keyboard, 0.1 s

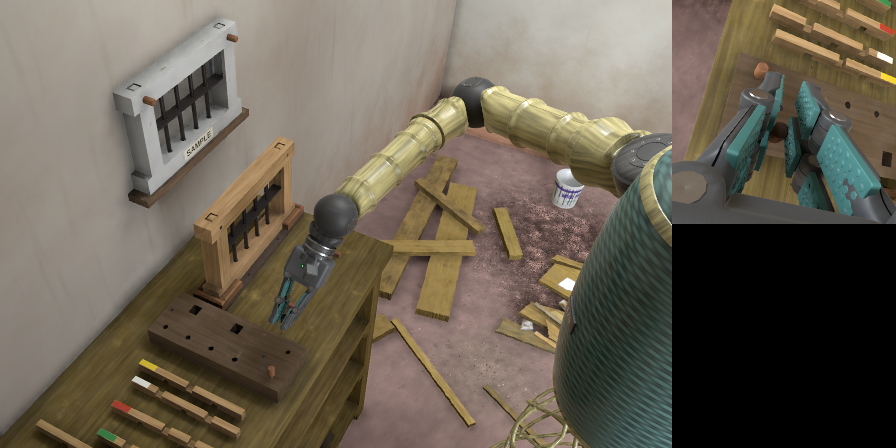R -59 1053 827, -42 77 -48, -86 -18 47, 13. Base. Camera 1214, 3 69 72, 100 -4 0

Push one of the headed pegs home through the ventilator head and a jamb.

> a2 r5 w4 i3 q2 j1 x13
